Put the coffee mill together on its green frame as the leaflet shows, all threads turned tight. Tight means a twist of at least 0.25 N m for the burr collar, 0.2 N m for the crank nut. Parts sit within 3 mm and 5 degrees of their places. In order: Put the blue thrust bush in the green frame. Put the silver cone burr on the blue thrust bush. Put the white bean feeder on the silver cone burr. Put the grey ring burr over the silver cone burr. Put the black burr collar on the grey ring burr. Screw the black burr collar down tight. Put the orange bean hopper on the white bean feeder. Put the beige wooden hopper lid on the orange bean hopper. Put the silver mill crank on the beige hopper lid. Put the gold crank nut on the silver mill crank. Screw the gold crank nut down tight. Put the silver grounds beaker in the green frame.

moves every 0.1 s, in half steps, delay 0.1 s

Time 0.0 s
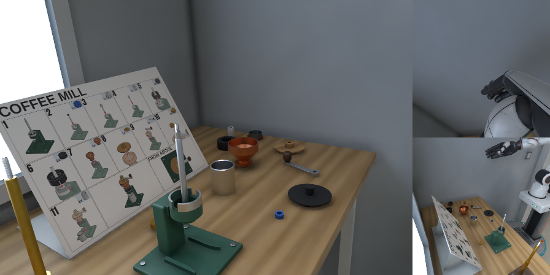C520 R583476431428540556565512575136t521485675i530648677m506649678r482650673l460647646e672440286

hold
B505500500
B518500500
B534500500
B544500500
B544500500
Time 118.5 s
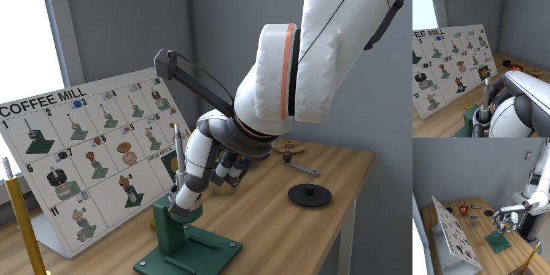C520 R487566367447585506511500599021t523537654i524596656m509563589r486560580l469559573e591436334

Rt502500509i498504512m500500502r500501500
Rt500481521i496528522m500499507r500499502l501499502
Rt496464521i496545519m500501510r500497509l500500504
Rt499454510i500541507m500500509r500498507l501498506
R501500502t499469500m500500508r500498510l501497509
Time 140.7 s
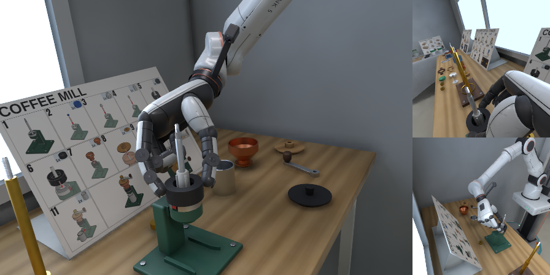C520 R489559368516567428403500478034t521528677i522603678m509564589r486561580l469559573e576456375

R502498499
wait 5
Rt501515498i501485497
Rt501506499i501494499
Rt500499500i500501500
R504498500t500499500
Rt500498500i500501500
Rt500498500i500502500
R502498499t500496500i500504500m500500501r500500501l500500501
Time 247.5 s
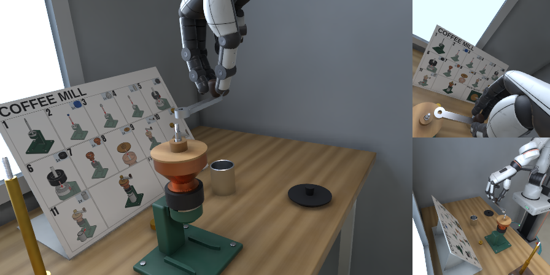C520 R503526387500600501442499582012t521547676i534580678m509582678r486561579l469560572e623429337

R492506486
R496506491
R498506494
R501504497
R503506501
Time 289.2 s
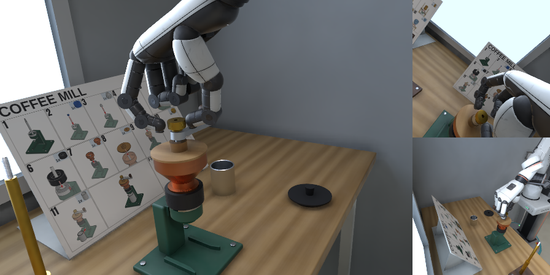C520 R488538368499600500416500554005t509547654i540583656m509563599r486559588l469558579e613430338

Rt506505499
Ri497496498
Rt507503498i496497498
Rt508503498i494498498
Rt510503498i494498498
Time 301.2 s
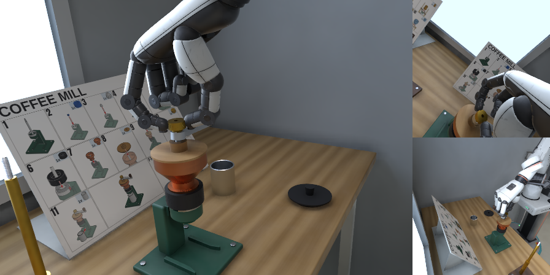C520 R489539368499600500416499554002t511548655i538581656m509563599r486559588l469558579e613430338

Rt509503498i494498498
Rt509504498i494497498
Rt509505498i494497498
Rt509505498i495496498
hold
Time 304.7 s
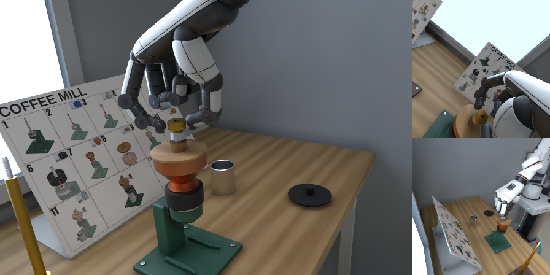C520 R488539368499600500416500554006t509546654i540584657m509563599r486559588l469558579e613430338

Rt506505499
Ri497497498
Rt507503498i496497498
Rt508503498i494498498
Rt509503498i494498498
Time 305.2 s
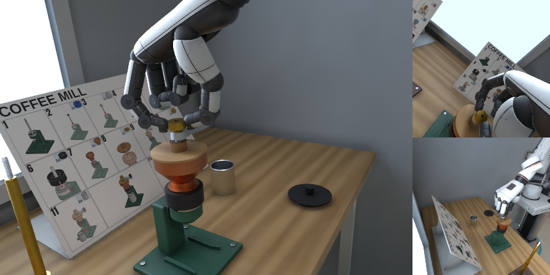C520 R489539368499600500416500554003t512548655i537581656m509563599r486559588l469558579e613430338

Rt510504498i494497498
Rt509505498i494497498
Rt509505497i495496497
hold
Rt504499499i499501499
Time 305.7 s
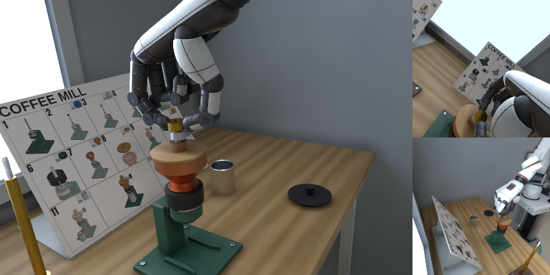C520 R489539368499600500416500554009t521544655i527585657m509563599r486559588l469558579e613430338

Rt502497500i500504500
Rt500497500i500505500
Rt495498500i504503500
Rt490501500i510499500
Rt487504500i513495500
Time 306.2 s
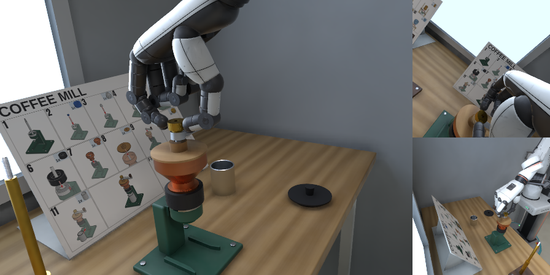C520 R488539368499600500416500554015t523540654i527590656m509563599r486559588l469558579e613430338

Rt489506500i511494500
Rt495506499i504494499
Rt501507499i498494499
Rt505508498i495493498
Rt506506499
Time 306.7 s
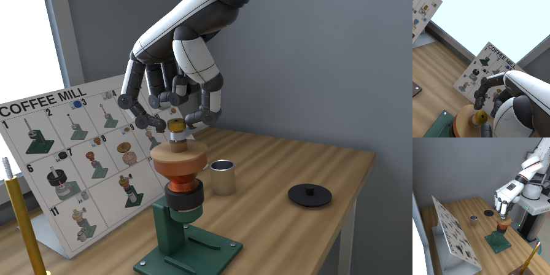C520 R489539368499600500416500554004t509547654i540582656m509563599r486559588l469558579e613430338

Ri497496499
Rt506504499i496497499
Rt507503498i495497498
Rt509503498i495497498
Rt509504498i494497498
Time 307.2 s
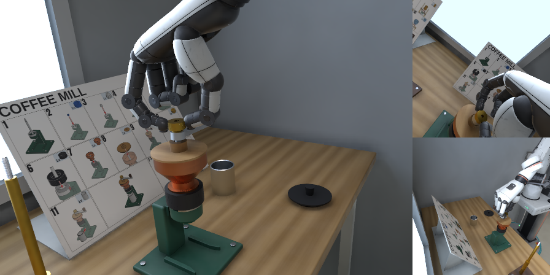C520 R489538368499600500416499554004t513547655i535582657m509563599r486559588l469558579e613430338

Rt509504498i494497498
Rt509505497i495496497
Rt508506497i496496497
Rt505500499i498501499
Rt503498500i499503500
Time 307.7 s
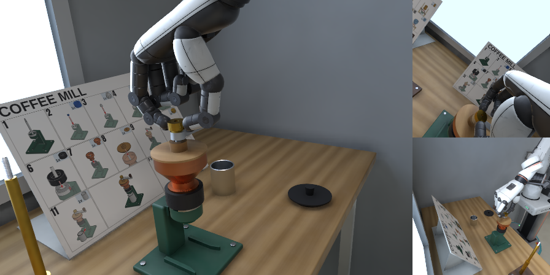C520 R489539368499600500416500554009t522543655i526585656m509563599r486559588l469558579e613430338

Rt502496500i500505500
Rt498497500i503503500
Rt492500500i508501500
R503500501t486504500i512497500
Rt486506500i512494500
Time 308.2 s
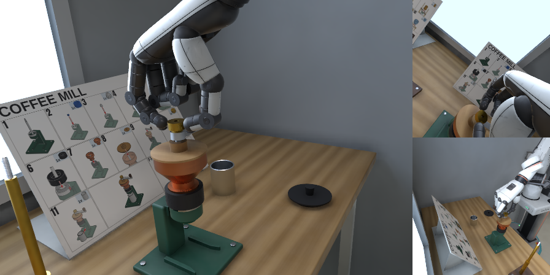C520 R488539368499600500416500554015t521540655i529590656m509563599r486559588l469558579e613430338

Rt492506500i507494500
Rt500506499i501494499
Rt504508498i496493498
Rt505508498i495493498
Rt505505499
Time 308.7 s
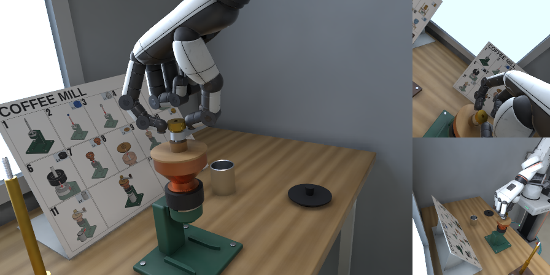C520 R489539368499600500416500554002t510548654i539581656m509563599r486559588l469558579e613430338

Rt506504499i496497498
Rt507503499i496497498
Rt509503498i495498498
Rt509503498i494497498
Rt510504497i494497497
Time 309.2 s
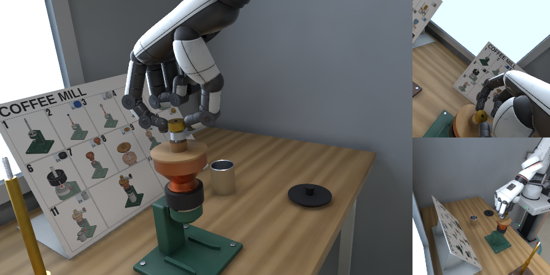C520 R489539368499600500416499554005t513546655i535582657m509563599r486559588l469558579e613430338

Rt510505497i495496497
Rt509506497i496496497
hold
Rt503499500i498502500
Rt501496500i499505500
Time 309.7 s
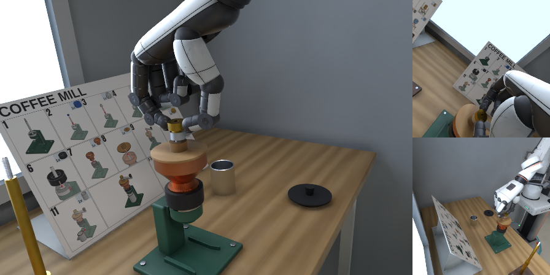C520 R489539368499600500416500554009t523543654i526585656m509563599r486559588l469558579e613430338

Rt500496500i501505500
Rt495498500i506502500
Rt489502500i511498500
Rt486505500i513495500
Rt489507500i509494500
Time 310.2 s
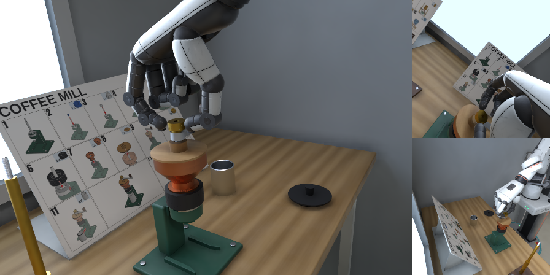C520 R488539368499600500416500554015t519540655i532589656m509563599r486559588l469558579e613430338

Rt496507499i503494499
Rt503507499i498493499
Rt505508498i495492498
Rt506506499i496495499
Rt506504499
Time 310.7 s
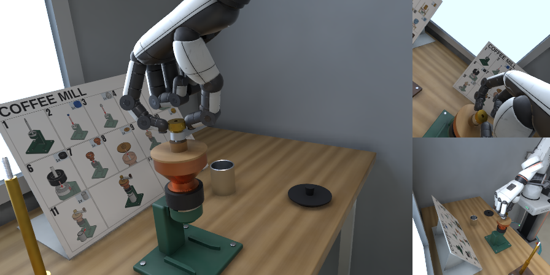C520 R489539368499600500416500554002t510548654i539581656m509563599r486559588l469558579e613430338

Rt507504498i496497498
Rt508503498i495497498
Rt509503498i494498498
Rt509504497i494497497
Rt509505497i494497497
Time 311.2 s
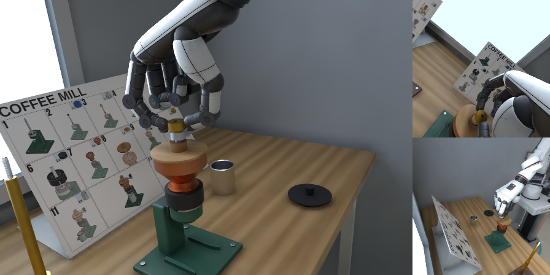C520 R489539368499600500416499554006t515545655i534583657m509563599r486559588l469558579e613430338

Rt508506497i495496497
Rt508506498
Rt504500500i498501500
Rt502497500i499504500
Rt501496499i500505500
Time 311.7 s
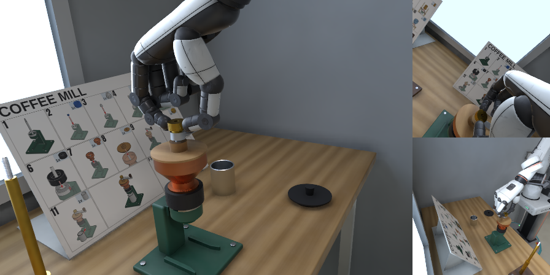C520 R489539368499600500416500554010t524543655i526585656m509563599r486559588l469558579e613430338

Rt497498499i504503500
Rt491501500i509500500
Rt487504500i513496500
Rt487506500i511494500
Rt493506500i505494500
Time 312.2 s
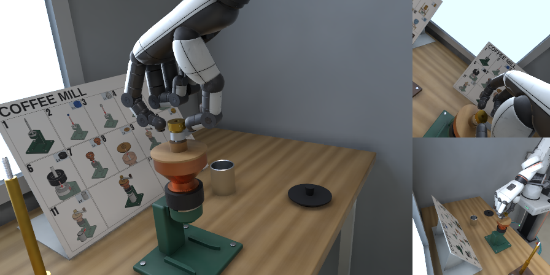C520 R488539368499600500416500554013t515541654i535588657m509563599r486559588l469558579e613430338

Rt500507500i499494499
Rt505508499i496493498
Rt506506499i496494498
Rt506505499
Rt506504498i496496498
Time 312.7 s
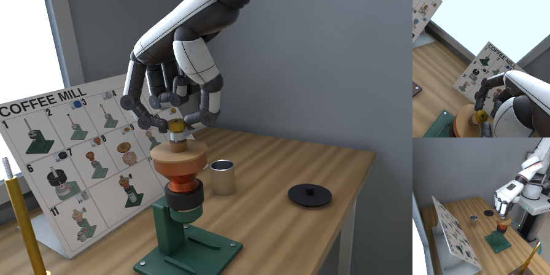C520 R489539368499600500416500554001t510549655i538581656m509563599r486559588l469558579e613430338

Rt507503498i495497498
Rt508503498i494497498
Rt509503498i494497498
Rt510504497i495497497
Rt509505497i495496497
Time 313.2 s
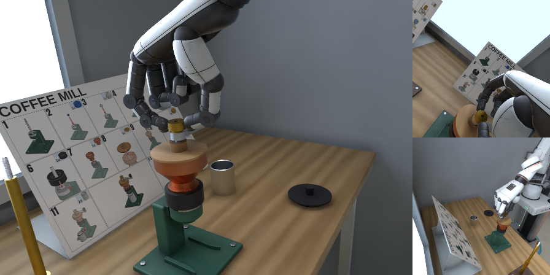C520 R489539368499600500416500554007t516545655i532583657m509563599r486559588l469558579e613430338

Rt508506497i496496497
Rt505501500i497501500
Rt503498500i499503500
Rt502496499i500505500
Rt499497499i502504500
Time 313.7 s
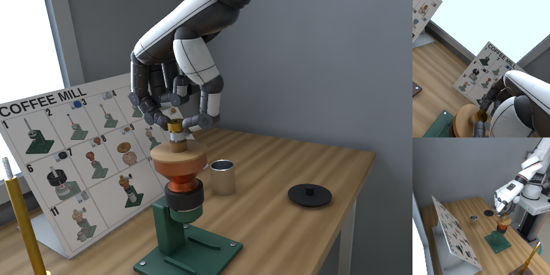C520 R489539368499600500416500554011t524542655i525587657m509563599r486559588l469558579e613430338

Rt493499500i506501500
Rt488503500i512497500
Rt486506500i512494500
Rt491506500i508494500
Rt498507500i502494499
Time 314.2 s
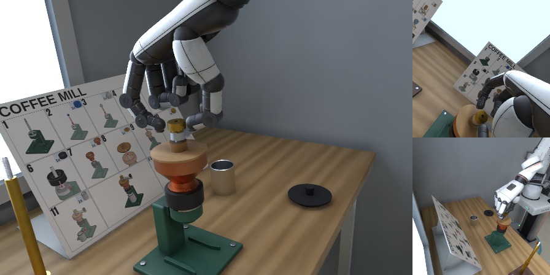C520 R488539368499600500416500553011t512542654i538587657m509563599r486559588l469558579e613430338

Rt503507499i497493498
Rt505508499i495493498
Rt505505499
Rt506504498i497497498
Rt507503498i496497498
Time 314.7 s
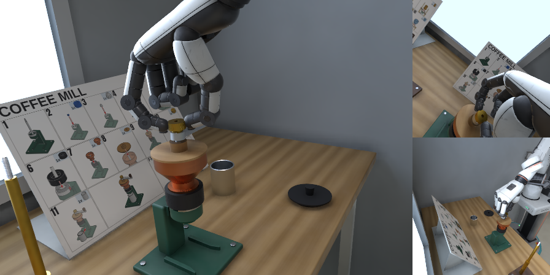C520 R489539368499600500416500554002t510549655i538580656m509563599r486559588l469558579e613430338

Rt508503498i495498498
Rt509503498i494498498
Rt509504498i494497498
Rt509505498i494497498
Rt508506498
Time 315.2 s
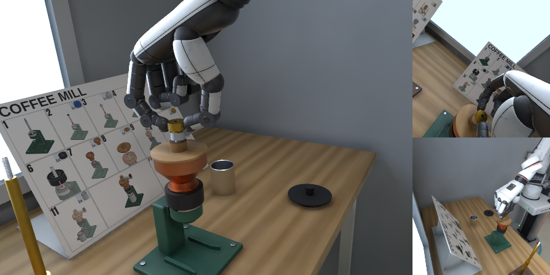C520 R489539368499600500416500554008t517544655i531584657m509563599r486559588l469558579e613430338

Rt507506497i497496497
Rt504500499i498502500
Rt502497499i499505500
Rt501496499i501505500
Rt496498500i505502500
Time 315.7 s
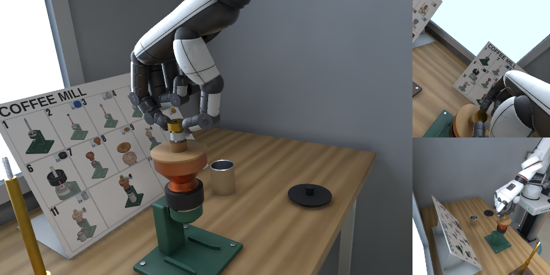C520 R489539368499600500416500554012t524542655i525587657m509563599r486559588l469558579e613430338

Rt490501500i510499500
Rt486505500i513495500
Rt488506500i510494500
Rt495506500i504494499
Rt501507499i498493498
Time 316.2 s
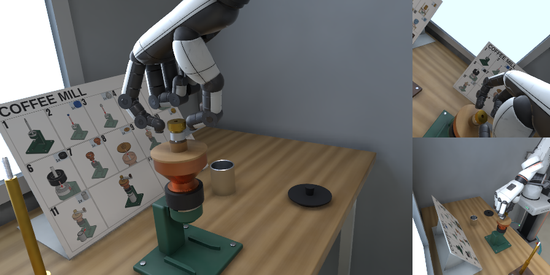C520 R488539368499600500416500553009t510544654i540586657m509563599r486559588l469558579e613430338

Rt505508499i495493498
Rt506506499
hold
Rt507504498i497497498
Rt508503498i496497498
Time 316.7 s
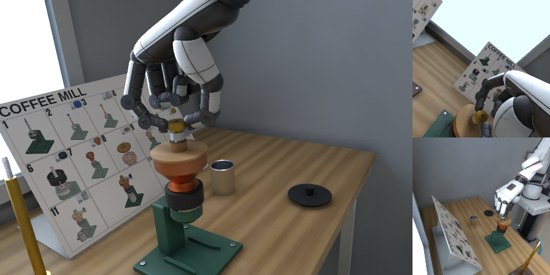C520 R489539368499600500416499554002t511548655i538581656m509563599r486559588l469558579e613430338

Rt509503498i495498498
Rt509504498i494497498
Rt509504498i493497498
Rt509505498i494496498
Rt508506498i496496498
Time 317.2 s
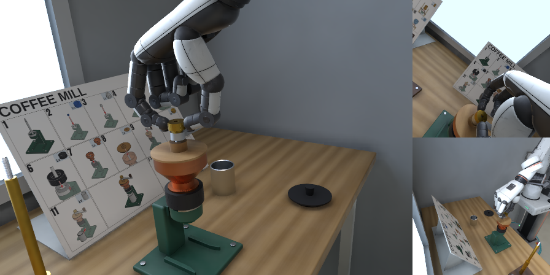C520 R489539368499600500416499554008t518544655i530584657m509563599r486559588l469558579e613430338

Rt505500499i498501500
Rt503498499i499504500
Rt502496499i500505500
Rt498498499i503503499
Rt492500500i508500500
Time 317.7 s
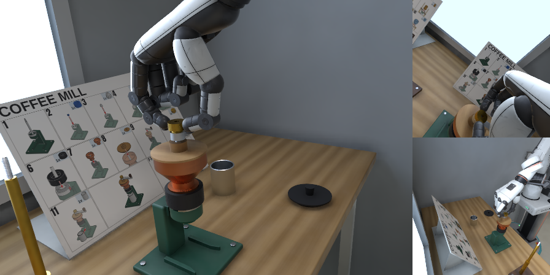C520 R489539368499600500416499554014t525541654i525589657m509563599r486559588l469558579e613430338

Rt487504500i512497500
Rt486506500i512495500
Rt492506500i507494500
Rt499506499i501494499
Rt504507499i496493498
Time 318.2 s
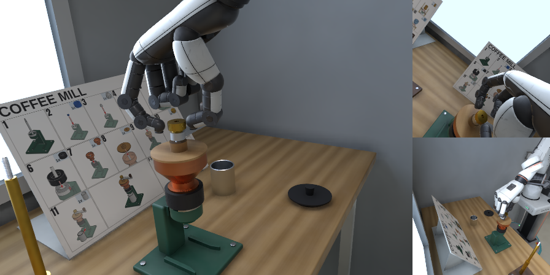C520 R488539368499600500416500554007t509545654i541585656m509563599r486559588l469558579e613430338

Rt505508499i495493498
Rt506505499
Rt506504499i497497499
Rt507503498i496497498
Rt508503498i495498498
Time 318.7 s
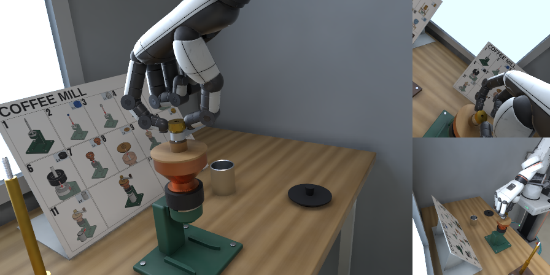C520 R489539368499600500416499554002t511548655i537581657m509563599r486559588l469558579e613430338

Rt509503498i494498498
Rt510504498i494497498
R502500499t510505498i495497498
Rt509506497i496496497
Ri497495497
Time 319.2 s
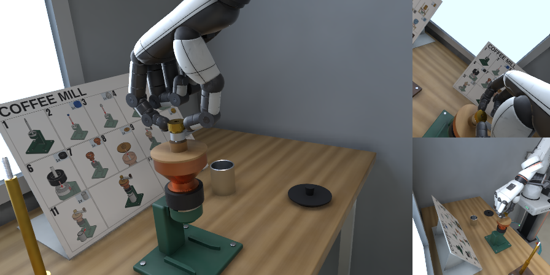C520 R489539368499600500416499554008t519544655i529585657m509563599r486559588l469558579e613430338

Rt503499500i498502500
Rt502496500i499505500
Rt500496500i501504500
Rt495498500i506502500
Rt489502500i511498500
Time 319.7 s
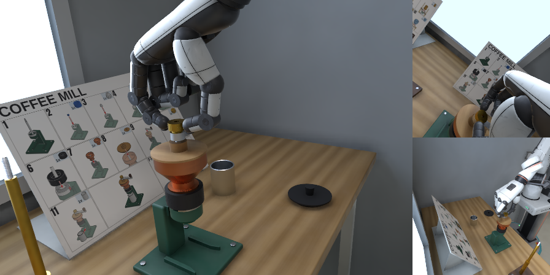C520 R489539368499600500416499554013t524541655i525589656m509563599r486559588l469558579e613430338

Rt486505500i513495500
Rt490506499i509494499
Rt497506499i503494499
Rt503507499i498493499
Rt505508499i495493498
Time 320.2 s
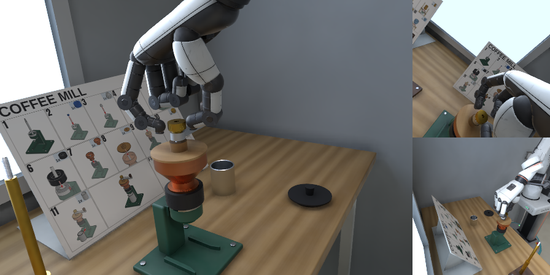C520 R489539368499600500416500554006t509546654i541583656m509563599r486559588l469558579e613430338

Rt505506499
Rt505505499
Rt506504498i496497498
Rt508503498i495497498
Rt509503498i494498498
